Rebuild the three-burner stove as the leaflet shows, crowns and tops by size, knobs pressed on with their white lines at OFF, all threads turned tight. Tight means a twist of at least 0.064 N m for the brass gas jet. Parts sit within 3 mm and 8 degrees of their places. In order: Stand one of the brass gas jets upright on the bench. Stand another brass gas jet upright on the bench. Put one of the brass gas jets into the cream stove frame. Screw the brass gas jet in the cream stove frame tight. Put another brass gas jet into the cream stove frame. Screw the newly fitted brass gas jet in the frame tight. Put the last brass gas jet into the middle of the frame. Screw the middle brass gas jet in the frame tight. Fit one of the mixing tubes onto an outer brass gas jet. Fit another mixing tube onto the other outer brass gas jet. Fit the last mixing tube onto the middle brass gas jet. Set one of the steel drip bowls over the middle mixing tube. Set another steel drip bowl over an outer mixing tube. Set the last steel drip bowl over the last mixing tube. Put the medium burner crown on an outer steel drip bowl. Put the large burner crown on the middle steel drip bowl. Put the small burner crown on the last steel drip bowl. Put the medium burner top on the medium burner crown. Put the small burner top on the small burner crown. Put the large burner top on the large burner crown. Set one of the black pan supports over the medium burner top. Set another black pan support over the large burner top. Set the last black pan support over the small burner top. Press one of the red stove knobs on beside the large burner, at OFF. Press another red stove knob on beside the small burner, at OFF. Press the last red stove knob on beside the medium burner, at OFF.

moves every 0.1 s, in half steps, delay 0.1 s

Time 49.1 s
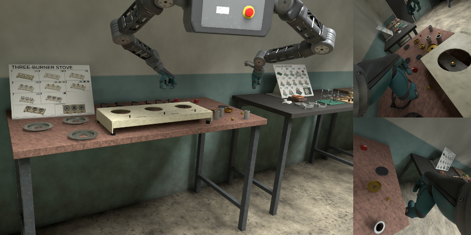C516 R625578713499600500520500598016t517525606i517569607m506543575r490541566e676501622 L492586708500600500411500454015t517474607i517432608m506457574r490460566e436504624

L502526502
L502556502
L504588502
L504600504
L505592505
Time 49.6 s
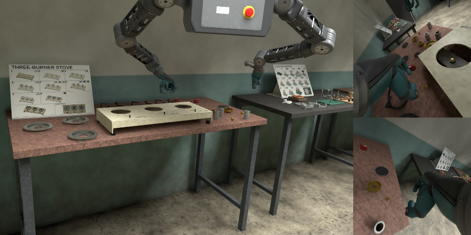C516 R625578713500600500521500598016t517525606i517569607m506543575r490541566e676501622 L492598708500600500411500454015t517474607i517432608m506457574r490460566e445511625

L504572504502500502500
L500538502
hold
hold
